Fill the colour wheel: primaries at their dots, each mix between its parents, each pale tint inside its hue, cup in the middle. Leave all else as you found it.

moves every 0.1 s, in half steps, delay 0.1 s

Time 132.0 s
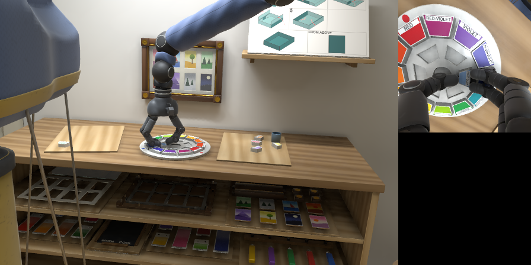C516 R470611576499600500407499462023t500476659i515521660m485521660e553473530

hold
Ri500502500m500501500
hold
hold
Ri500501501m500501501
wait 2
R497494497m500501500
R497488497t500499500i500502501m500503500
R502476499500502500500i500502500
R509468498500506500500m500501500
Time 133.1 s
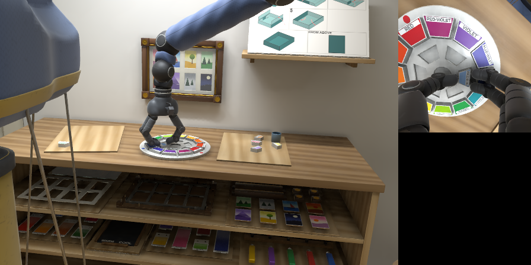C516 R470610576499600500407499462026t500475659i515523661m485524660e554472529

R533468499503516500500
R561474499503526500500
R596484497501540502500e550486420
R618494496500548503500e553488407
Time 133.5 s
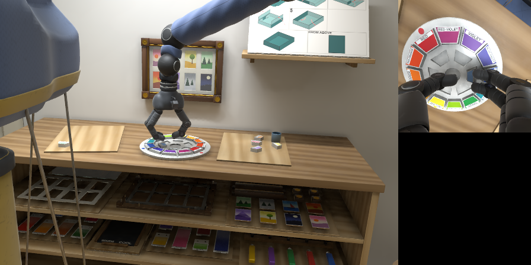C516 R479604576499600501403499476028t500475659i515524660m485524660e561469518

R628498495501554502500e552494400
R630498497501556502500e546496402
R627496497503554503500e537496410
R628496498503554503500e533496414
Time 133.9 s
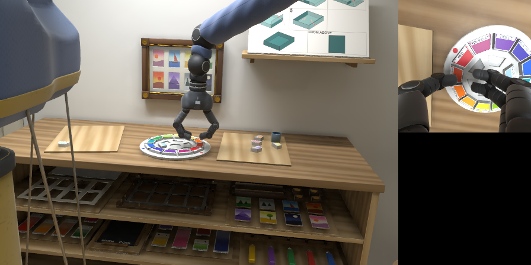C516 R506604576497600502401497514028t500474659i515524660m485524660e571467499

R630496497503554503500e528494420
R631496496500556503500
R628498495500554503500
R622500498501552502500
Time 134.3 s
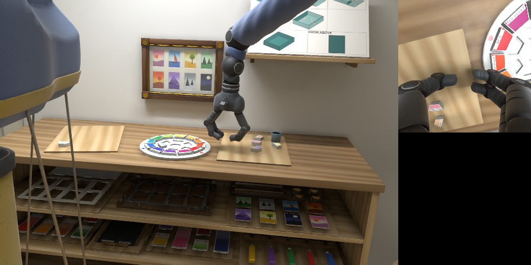C516 R533604576496600503414495552028t500474659i515524660m485524660e576466484

R607504498501544502500
R581508498501536502500e505498478
R547510497501522502500e501502494
R520508499
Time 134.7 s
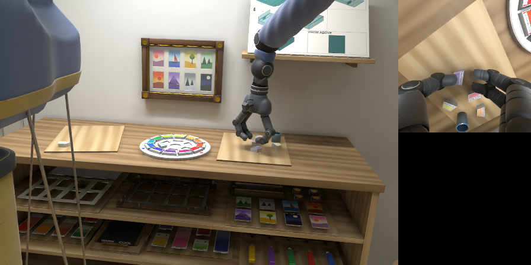C516 R554606575495600505434493575028t500474659i515524660m485524660e577467478

R503504497500502497500
R497502500
hold
hold
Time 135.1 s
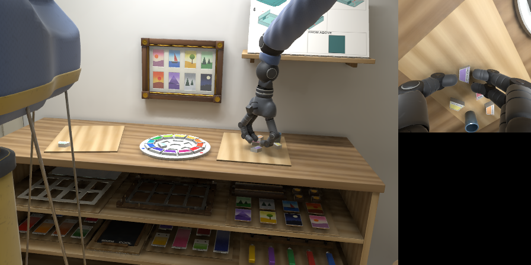C516 R555608576496600505435493576028t500474659i515524660m485524660e577467478

R497498497
hold
hold
hold
R499502498
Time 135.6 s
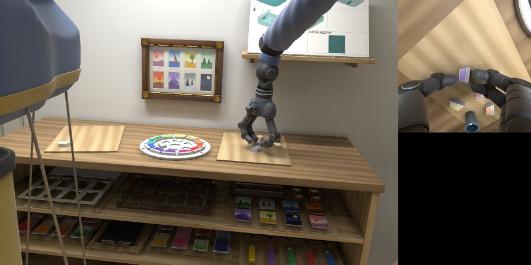C516 R555608575496600505435493576028t500474659i515524660m485524660e577467478

R499510498
R497514497
R497514497t500505500i500495500m500495500
R499508498t500506500
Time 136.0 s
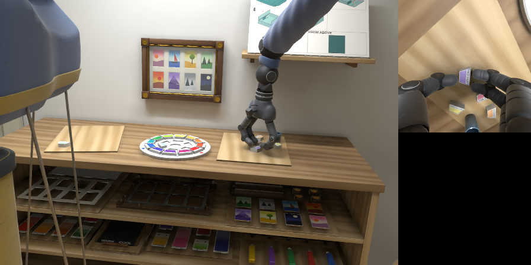C516 R555611575496600505435493576026t500475659i515524660m485523660e577468479

R497502500i500495500m500495500
R497498500t500503500i500495500m500495500
Rt500502500i500495500m500495500
Rt500499499i500499499m500499499
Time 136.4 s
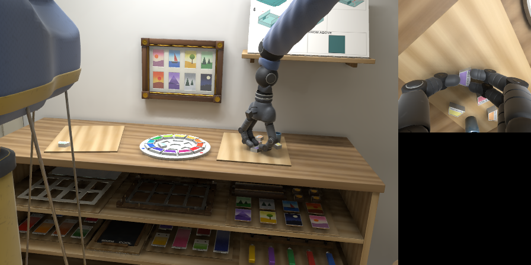C516 R555611575496600505435493576017t500480659i515519661m485519661e577469479

Rt500502498i500498498m500497498
Rt500504497i500496497m500496497
R499492498t500505497
R497486500t500506497i500495498m500494498
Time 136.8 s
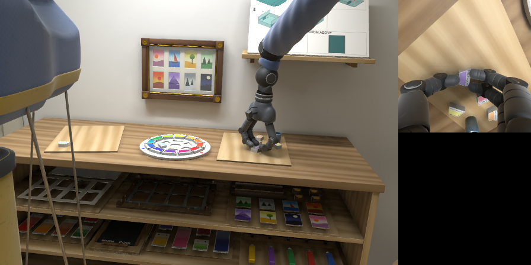C516 R555611575496600505435493576017t500479658i515518660m485518660e577469479

R494474499500496500500
R485466497500490500500
R461466493500468500500
R431472492500442500500
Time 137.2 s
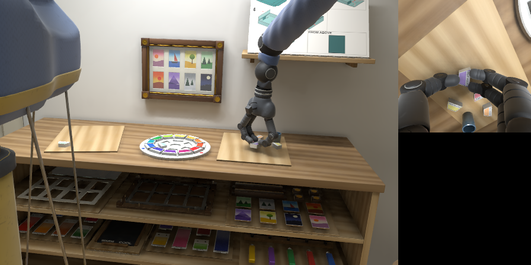C516 R552606575495600505428493569017t500479659i515518660m485518661e577467478

R397482491500412500500e492494535
R373492490499392498500e488492554
R360498491499382498500e482498569
R359498489500380500500e477504576
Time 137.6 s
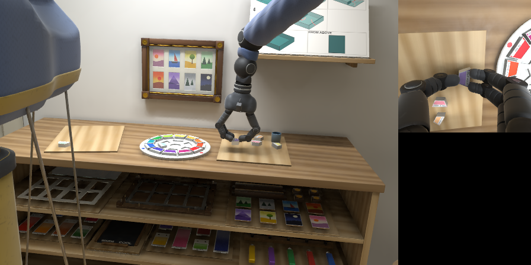C516 R528604573494600501400494504017t500479659i515518660m485518661e575466487

R358496488498378501500e474500581
R359498486500380500500e467502589
R361498488499382498500e459500601
R363498488499384498500e453506603
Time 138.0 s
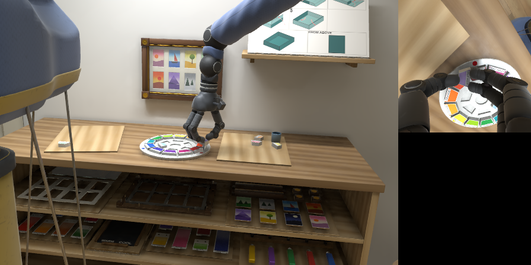C516 R499604571496600495433494426017t500479659i515518660m485518661e568465506

R385500489497400500500e453504593
R410504491498424501500e459506573
R445506493498454501500
R475506495500480500500
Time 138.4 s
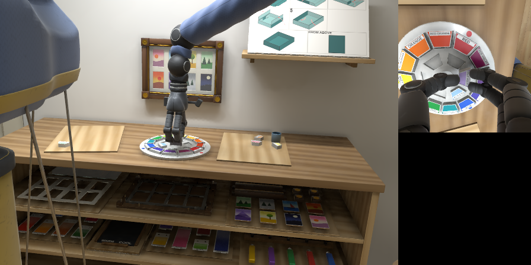C516 R481606569499600493483493402017t500479659i515518660m485518661e559466522

R493502498501494502500
R499500498
R499500498
hold
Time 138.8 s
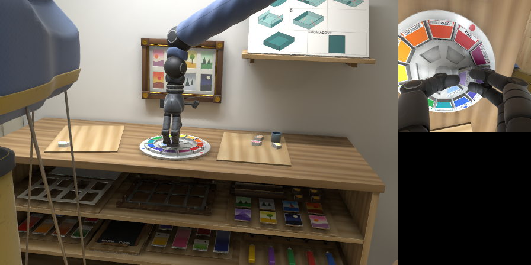C516 R480606569499600493486493401017t500479659i515518660m485518661e559467523

hold
hold
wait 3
R500496497
hold
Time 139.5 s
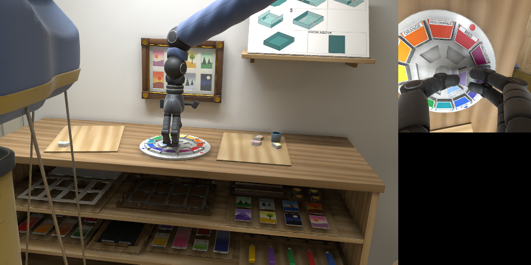C516 R480607569499600493486493401017t500479659i515518660m485518661e559467522

hold
hold
R496504498
R493510498498500501500
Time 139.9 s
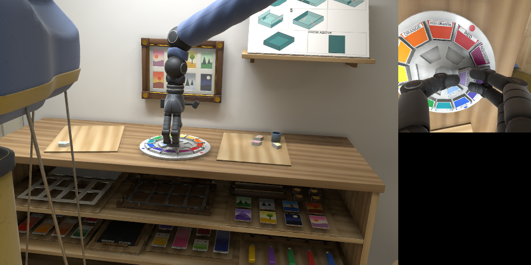C516 R480607569499600493486493401017t500479659i515518660m485518661e559467522

R493514498
R496512498
R499510498
R499506498t500504498i500496498m500495497
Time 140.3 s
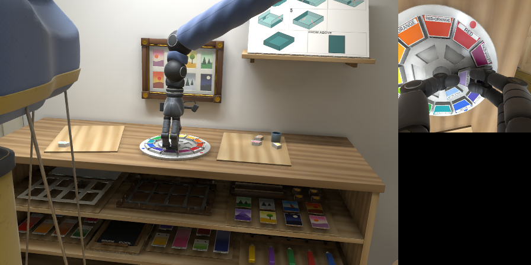C516 R479610569498600492486492401017t500479659i515518660m485518661e558469523

Rt500502499i500499499m500498499
Rt500499500i500501500m500501500
Rt500498500i500503500m500503500
Rt500496500i500504500m500504500
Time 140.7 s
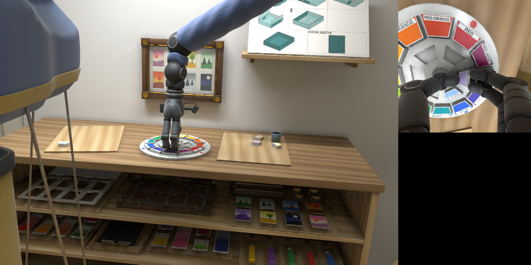C516 R479611568498600492486492401018t500478659i515519660m485519661e558469523

Rt500497500i500504500m500504500
Rt500499500i500502500
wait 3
R499494498t500499500i500502500m500501499
R496488498
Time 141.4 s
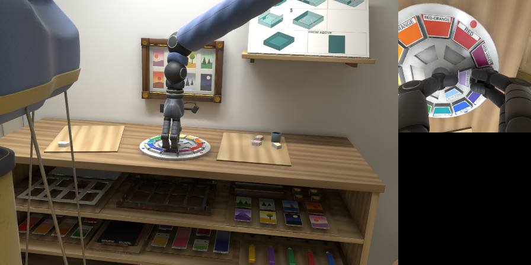C516 R479611568498600492486492401024t500476659i515522660m485523661e558469523

R493476498
R486468499t500499500m500501500
R457468502
R423476504502500499500e467498551
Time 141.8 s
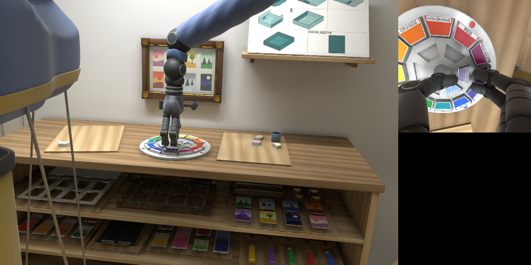C516 R478606569498600493486492401027t500475658i515524660m485524660e558467524

R387486507e442504581
R363492509503500500500e427512594
R347496509503502500500
R346498508504502499500
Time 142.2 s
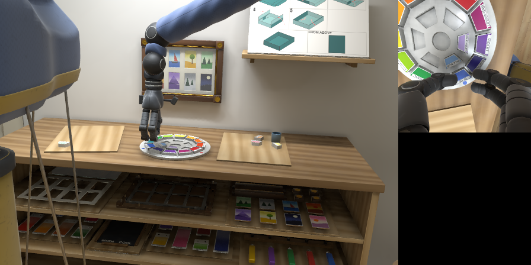C516 R454604570498600494486494401027t500475658i515524660m485524660e542470544

R347498506e392524599
R347498506503500500500e383524594
R347496509504500499500e378524588
R349498508504502499500e371524580
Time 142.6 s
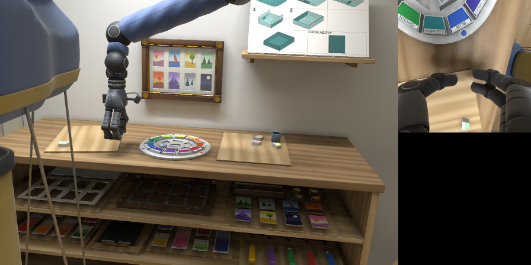C516 R422604572499600496485496401027t500475658i515524660m485524660e517475565

R350498509e369520571
R354502509503500500500e369522561
R376506506504500499500
R403510505
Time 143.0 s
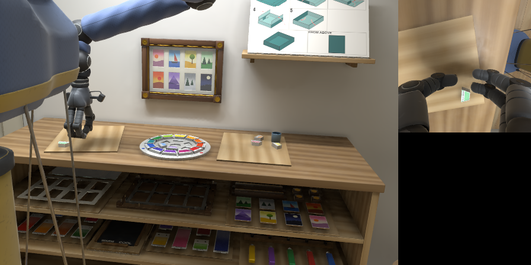C516 R392604575500600498484498401027t500475658i515524660m485524660e489479578

R443512503
R474512500
R493508498
hold
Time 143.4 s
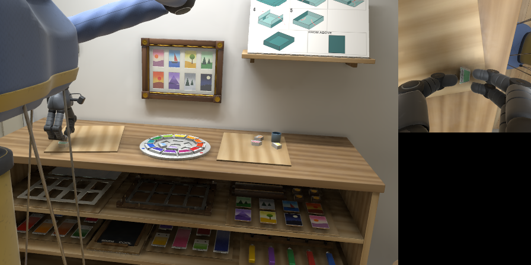C516 R382607575501600499484500401027t500475658i515524660m485524660e481482580

R499500498
hold
hold
hold
R496504498
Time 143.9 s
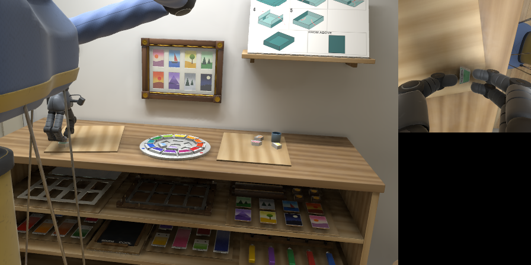C516 R381608575500600500484500401027t500475658i515524660m485524660e481482580

R493512498
R493516498
R496514498t500505500i500495500m500496500
R497510500m500495500
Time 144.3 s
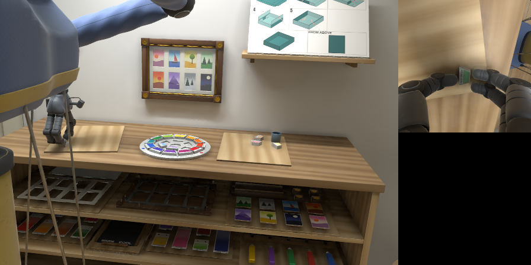C516 R381611575500600499484499401025t500476659i515523660m485523660e480484580

R499506498t500505500i500495500
Rt500503500i500495500m500495500
Rt500502500i500495500m500495500
Rt500499499i500499499m500499500
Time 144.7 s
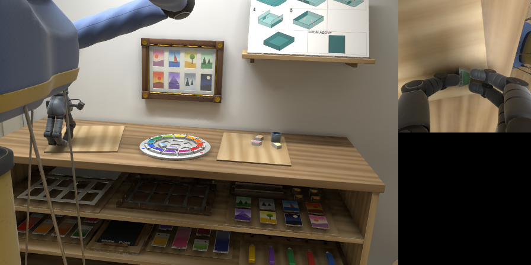C516 R381611575500600500484500401017t500479659i515519661m485519660e480485580

Rt500502498i500498498m500498499
Rt500502498m500499499
R497494500t500504498i500497499m500498499
R499488498
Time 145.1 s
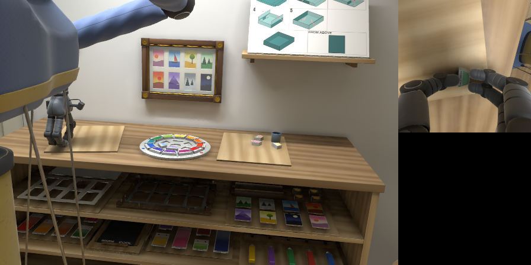C516 R381611575500600500484500401017t500479658i515518660m485518660e480485580

R502474499t500505498m500497498
R510464500500496500500i500496499m500496498
R535464505500486500500e539464494
R566472508500476500500t500506497i500495498m500495498
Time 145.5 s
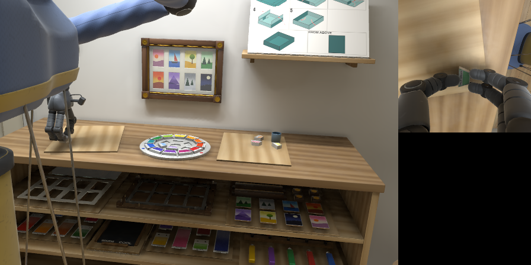C516 R384606576500600500488500401017t500479659i515518660m485518660e484480580

R601482513500466500500
R628492517500458500500
R639498518500456500500e622466444
R640498519500454500500e620462438
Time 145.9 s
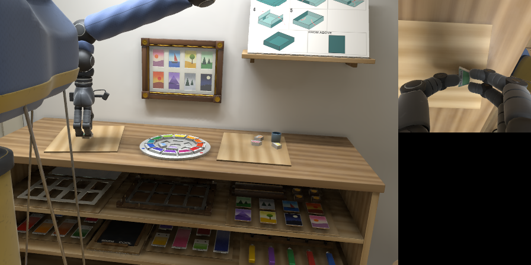C516 R409604579500600500516500401017t500479659i515518660m485518660e507473571

R637496519500452497500
R636496520500452497500
R637496519500454500500
R637498519500454500500e594472423
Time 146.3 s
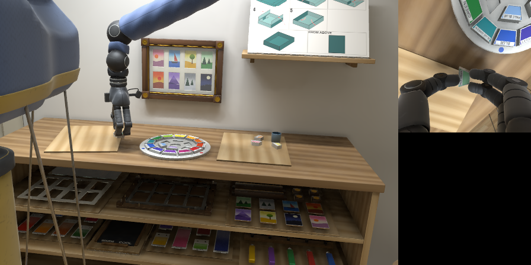C516 R438604584500600500548500412017t500479659i515518660m485518660e529466556

R639498518502454499500e586466425
R632500519502454499500e575470428
R612504514500462497500
R588502513500470497500
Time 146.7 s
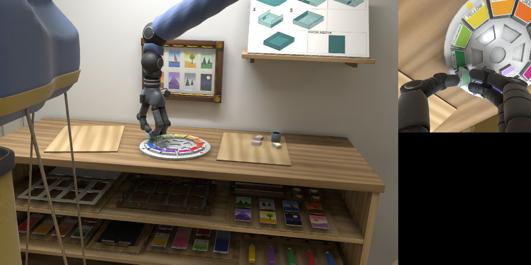C516 R465604588500600500573500431017t500479659i515518660m485518660e545460542

R549508506500482497500
R521506503502492499500
R503504500
hold
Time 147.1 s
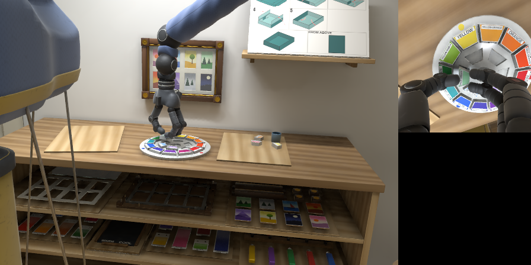C516 R472606589500600500578500438017t500479659i515518660m485518660e548460538

R497500497500500500500
hold
R497498500
hold
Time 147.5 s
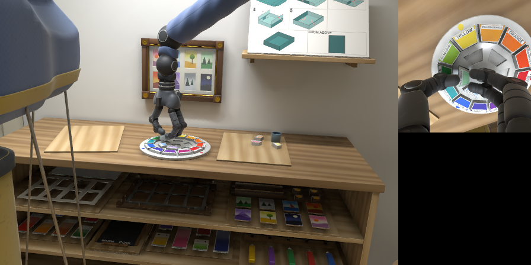C516 R472607589500600500578500438017t500479659i515518660m485518660e548460538

hold
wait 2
R496502495500498497500
R493510495499498496500
R493514495499498496500
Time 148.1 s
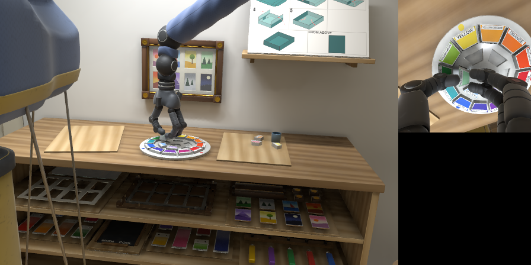C516 R472607588501600500579499438017t500479659i515518660m485518660e546461540

R496512498
R499508498
R499506498500500500500t500505498i500496498m500496498
Rt500502499i500499499m500499499
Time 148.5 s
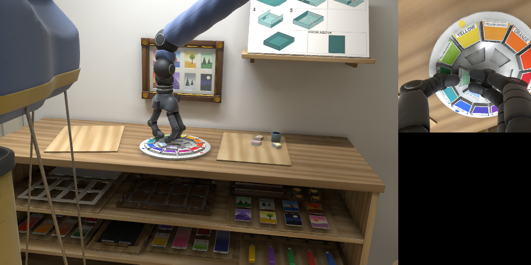C516 R472610588502600500579498439017t500479659i515518660m485518660e545462541

Rt500499500i500501500m500501500
Rt500498500i500502500m500502500
Rt500496500i500504500m500504500
Rt500497500i500504500
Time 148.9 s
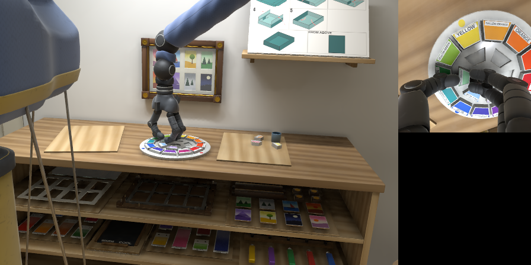C516 R472611588502600499579498439019t500478659i515519660m485519660e545462541

hold
hold
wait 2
R499494498
R499488498t500497500i500503500m500503500
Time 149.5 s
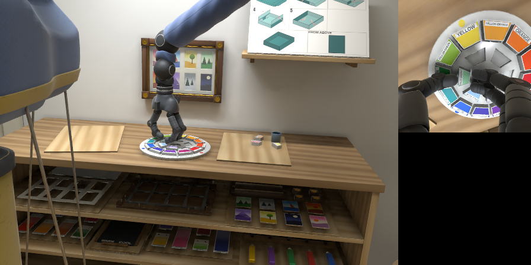C516 R472610588502600499579498439024t500476659i515523660m485522660e545462541

R502476499500502500500
R509468498500508500500m500503500
R536468496503524500500e529482466
R566476495504540502500
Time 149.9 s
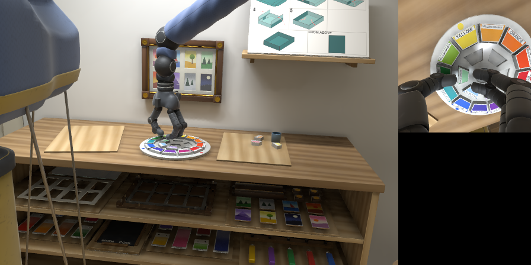C516 R473606588502600500577498436030t500473659i515525661m485525660e548459537

R603486496507560505500
R626494495508576506500
R638496495508582506500e569512386
R635496498508582506500e555506397
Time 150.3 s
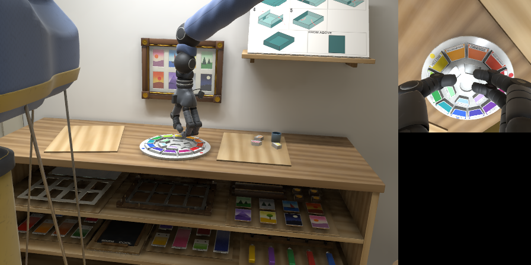C516 R496604588500600504540504408030t500473659i515525661m485526660e563460517

R637496496508584506500e551506396
R635496498508584509500e544510399
R637498493506582511500e538510404
R638496495507584512500
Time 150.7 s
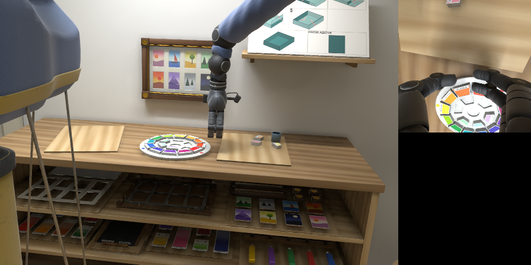C516 R524604588497600509480509402030t500473659i515525661m485526660e572461496

R637496496507582512500
R637498496506582513500
R635498498504582515500e512510449
R631500496504580515500e509506461
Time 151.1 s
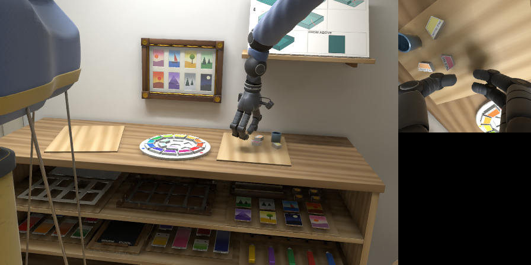C516 R553604588495599515428507431030t500473659i515526661m485526660e577464481

R611504497505566512500
R587510496503552510500
R551510497502532506500
R520510496501514502500
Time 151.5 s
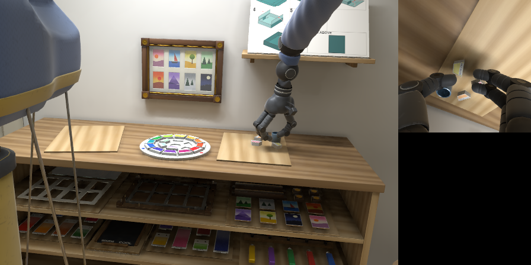C516 R575606587493598519405500470030t500473659i515526661m485526660e578465476

R502504499502504499500
R497502500
hold
hold
